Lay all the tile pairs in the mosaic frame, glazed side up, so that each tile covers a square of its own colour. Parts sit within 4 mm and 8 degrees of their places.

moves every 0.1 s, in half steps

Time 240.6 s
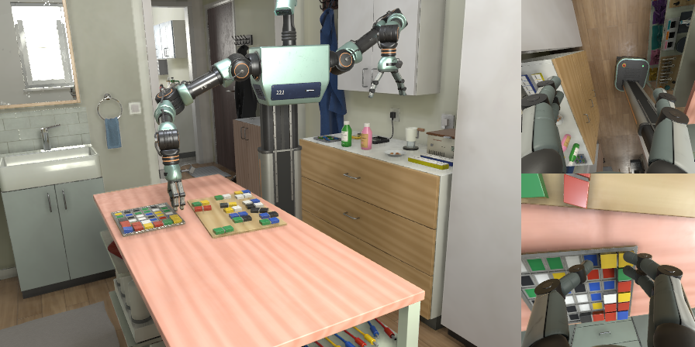C515 R426622626504600492547491412043t500470646i512529647m488529647e408539705 L631539712500600500405500470126t500575645i512426647m488426647e656465786

R630498564516500507500
R630496566512498505500
R632496568508498503500
R628498568
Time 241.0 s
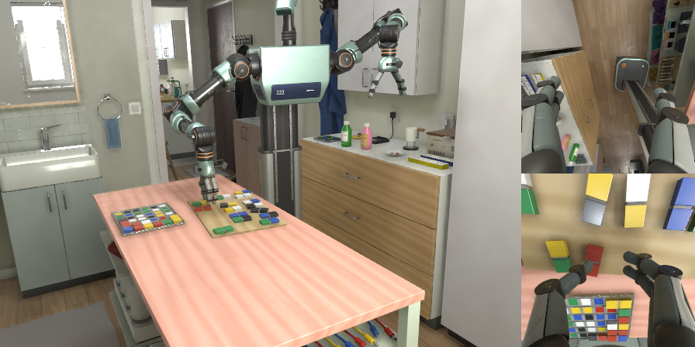C515 R453622640500600499548499412043t500470646i512529647m488529647e414552709 L631539712500600500405500470126t500575645i512426647m488426647e657465786

R628502566
R622506564
R614508559
R605510555502498500500
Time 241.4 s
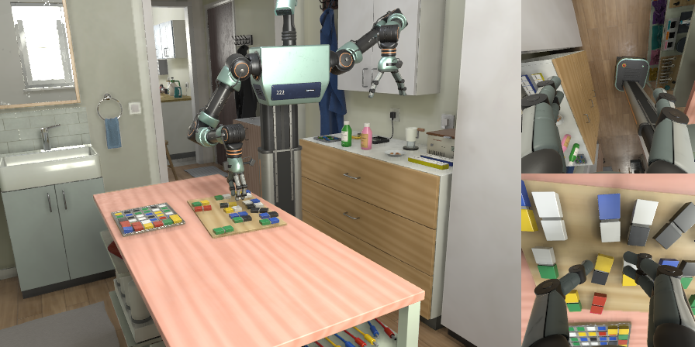C515 R477623653500600499548499412043t500470646i512529647m488529647e435574720 L631539712500600500405500470126t500575645i512426647m488426647e656465786

R589514546
R570514536
R539510522
hold
